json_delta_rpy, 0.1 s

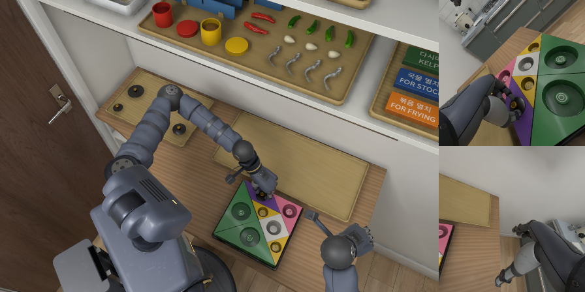R 492 -260 1077, 0 0 -100, 100 0 0, 96, tips 15 -12 123, 21 106 124, 4 106 125, -13 107 122, -28 104 102. L 456 43 879, -1 0 -100, -34 94 0, 14, tips 15 -26 125, 15 -67 125, 6 -43 71, -10 -41 63, -21 -40 56. Base. Camera 91 -295 2043, 26 44 -86, 84 -55 -3

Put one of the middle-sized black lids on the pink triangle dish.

{"left": {"ring": {"ring_x": 0.1, "ring_y": 0.3, "ring_z": 1.9}, "little": {"little_x": -0.3, "little_y": 0.1, "little_z": 1.5}}}
